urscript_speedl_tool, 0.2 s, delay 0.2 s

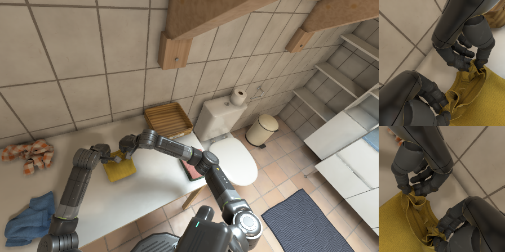R -115 877 479, 0 100 -6, -85 3 52, 1, tips 16 42 122, 21 57 124, 4 58 124, -12 56 122, -28 58 110. L -202 877 430, 6 100 -2, 4 -2 -100, 2, tips 16 -41 122, 21 -58 124, 4 -58 125, -13 -55 122, -28 -57 109. Base. Camera 994, 18 76 62, 97 -23 0

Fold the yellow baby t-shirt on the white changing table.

speedl(in_tool([-0.029, 0.049, 0.049, 0.05, 0.00, 0.02]), a=5) # right
rq_move(255) # right
set_thumb([0.000, 0.000, 0.000]) # right
set_index([0.000, 0.000, 0.000]) # right
set_middle([0.000, 0.000, 0.000]) # right
set_ring([0.000, 0.000, 0.000]) # right
set_little([0.000, 0.000, 0.000]) # right
speedl(in_tool([-0.027, -0.047, 0.048, -0.03, 0.01, 0.01]), a=5) # left
rq_move(255) # left
set_thumb([0.000, 0.000, 0.000]) # left
set_index([0.000, 0.000, 0.000]) # left
set_middle([0.000, 0.000, 0.000]) # left
set_ring([0.000, 0.000, 0.000]) # left
set_little([0.000, 0.000, 0.000]) # left
set_base([0.000, 0.000, 0.00])
